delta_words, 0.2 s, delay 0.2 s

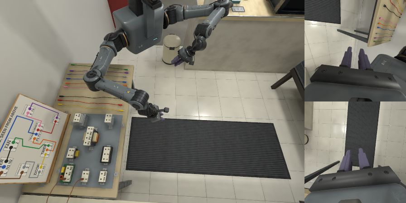R 51 901 328, 44 89 11, 20 2 -98, 23. L 151 826 706, -63 78 -1, -77 -63 11, 23. Base. Camera 986, -1 90 44, 100 1 0

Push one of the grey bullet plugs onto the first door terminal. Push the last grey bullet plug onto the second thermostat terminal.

R right 36 down 6 away 42 tipnear 1 ccw 11 tipleft 5 L left 43 up 7 away 36 tipaway 6 cw 13 tipleft 3 B500500500
